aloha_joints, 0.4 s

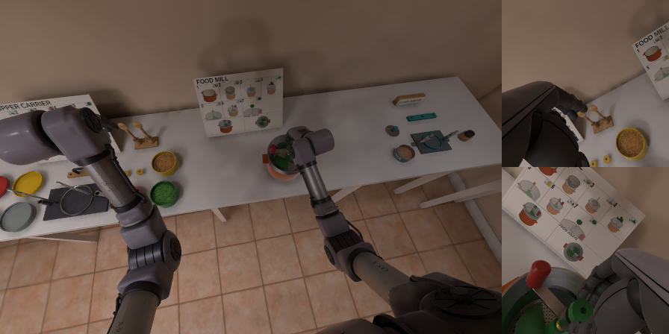R joints 11 8 94 4 -69 7, 547 -326 197, 0 1 -100, 100 -10 0, 24, tips 15 28 124, 22 67 125, 5 66 125, -12 40 58, -27 39 53. L joints 42 -6 102 -7 -106 -1, 601 236 462, 0 0 -100, -100 0 0, 96, tips 15 12 123, 26 -105 124, 5 -106 125, -16 -106 122, -40 -102 103. Torso joints 780. Base. Camera 215 -20 930, 38 -14 -92, -35 -94 0
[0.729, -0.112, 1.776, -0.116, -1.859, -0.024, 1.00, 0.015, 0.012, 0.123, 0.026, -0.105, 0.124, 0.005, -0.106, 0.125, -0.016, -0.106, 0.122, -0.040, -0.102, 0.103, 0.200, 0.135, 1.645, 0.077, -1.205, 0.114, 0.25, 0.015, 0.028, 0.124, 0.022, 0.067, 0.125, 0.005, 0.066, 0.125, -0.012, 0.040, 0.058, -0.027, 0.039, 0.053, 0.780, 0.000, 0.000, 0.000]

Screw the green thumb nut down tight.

[0.729, -0.112, 1.776, -0.116, -1.858, -0.024, 1.00, 0.015, 0.012, 0.123, 0.026, -0.105, 0.124, 0.005, -0.106, 0.125, -0.016, -0.106, 0.122, -0.040, -0.102, 0.103, 0.312, -0.071, 1.402, -0.614, -1.369, 1.024, 0.09, 0.017, 0.041, 0.121, 0.021, 0.060, 0.124, 0.005, 0.059, 0.123, -0.011, 0.041, 0.057, -0.027, 0.040, 0.051, 0.780, 0.000, 0.000, 0.000]
